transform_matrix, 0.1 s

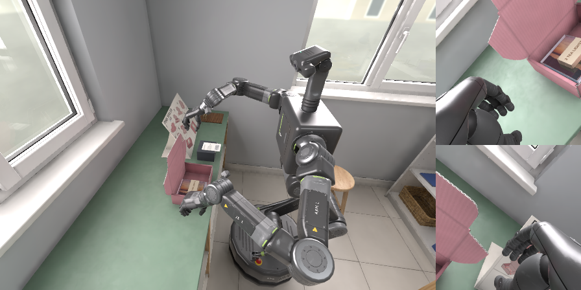R 529 -141 1006, 9 0 -100, 100 -2 9, 31, tips 15 24 124, 21 70 125, 4 70 125, -12 71 122, -27 73 109. L 439 297 903, 0 0 -100, -94 34 0, 31, tips 15 -24 124, 21 -70 126, 4 -70 125, -12 -70 122, -27 -73 109. Base. Camera 335 775 1611, 4 -79 -61, -100 -8 3
right matrix: 0.023 0.996 0.090 0.529 1.000 -0.023 -0.001 -0.141 0.001 0.090 -0.996 1.006; gripper: 0.031; thumb: 0.015 0.024 0.124; index: 0.021 0.070 0.125; middle: 0.004 0.070 0.125; ring: -0.012 0.071 0.122; little: -0.027 0.073 0.109
left matrix: -0.343 -0.939 -0.001 0.439 -0.939 0.343 -0.004 0.297 0.004 -0.001 -1.000 0.903; gripper: 0.031; thumb: 0.015 -0.024 0.124; index: 0.021 -0.070 0.126; middle: 0.004 -0.070 0.125; ring: -0.012 -0.070 0.122; little: -0.027 -0.073 0.109
base: 0.000 0.000 0.000

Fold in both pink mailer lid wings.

right matrix: 0.024 0.996 0.089 0.530 1.000 -0.024 0.000 -0.141 0.002 0.089 -0.996 1.006; thumb: 0.015 0.024 0.125; index: 0.021 0.070 0.126
left matrix: -0.344 -0.939 -0.001 0.439 -0.939 0.344 -0.003 0.298 0.003 -0.001 -1.000 0.902
base: -0.015 0.044 -0.032
